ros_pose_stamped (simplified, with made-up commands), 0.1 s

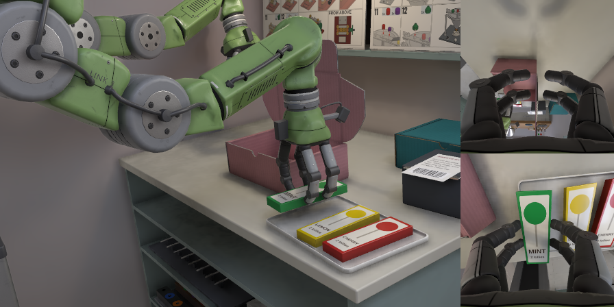R 432 -142 931, 0 0 -100, -15 -99 0, 43, tips 19 -31 146, 18 27 146, -18 28 146, -18 -31 146. L 612 257 1050, 0 -37 -93, 100 0 0, 20, tips 18 18 131, 18 -18 131, -18 -18 131, -18 18 131. Base. Camera -110 -805 1273, 49 82 -29, 84 -53 -12
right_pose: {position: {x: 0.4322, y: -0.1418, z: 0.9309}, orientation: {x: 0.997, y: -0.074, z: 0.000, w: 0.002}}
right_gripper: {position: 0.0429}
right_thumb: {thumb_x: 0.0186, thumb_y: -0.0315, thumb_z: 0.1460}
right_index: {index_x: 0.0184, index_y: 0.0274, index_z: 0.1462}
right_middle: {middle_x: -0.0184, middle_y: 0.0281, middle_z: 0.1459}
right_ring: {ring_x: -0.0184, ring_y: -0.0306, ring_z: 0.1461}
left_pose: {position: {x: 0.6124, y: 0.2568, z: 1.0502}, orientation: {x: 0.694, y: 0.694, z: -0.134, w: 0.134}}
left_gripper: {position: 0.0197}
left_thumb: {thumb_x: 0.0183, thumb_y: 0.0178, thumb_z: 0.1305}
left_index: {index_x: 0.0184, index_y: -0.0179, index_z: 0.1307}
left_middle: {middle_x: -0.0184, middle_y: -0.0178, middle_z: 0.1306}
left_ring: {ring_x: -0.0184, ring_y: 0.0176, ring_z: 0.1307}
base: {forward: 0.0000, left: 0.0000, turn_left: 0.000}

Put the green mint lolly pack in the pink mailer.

right_pose: {position: {x: 0.4378, y: -0.1312, z: 0.9674}, orientation: {x: 0.994, y: -0.113, z: -0.001, w: 0.003}}
right_gripper: {position: 0.0281}
right_thumb: {thumb_x: 0.0186, thumb_y: -0.0247, thumb_z: 0.1446}
right_index: {index_x: 0.0184, index_y: 0.0148, index_z: 0.1433}
right_middle: {middle_x: -0.0184, middle_y: 0.0170, middle_z: 0.1433}
right_ring: {ring_x: -0.0184, ring_y: -0.0166, ring_z: 0.1426}
left_pose: {position: {x: 0.6123, y: 0.2570, z: 1.0501}, orientation: {x: 0.694, y: 0.694, z: -0.135, w: 0.134}}
left_gripper: {position: 0.0199}
left_thumb: {thumb_x: 0.0183, thumb_y: 0.0179, thumb_z: 0.1302}
left_index: {index_x: 0.0184, index_y: -0.0181, index_z: 0.1309}
left_middle: {middle_x: -0.0184, middle_y: -0.0181, middle_z: 0.1307}
left_ring: {ring_x: -0.0184, ring_y: 0.0178, ring_z: 0.1308}
base: {forward: 0.0000, left: 0.0001, turn_left: 0.000}
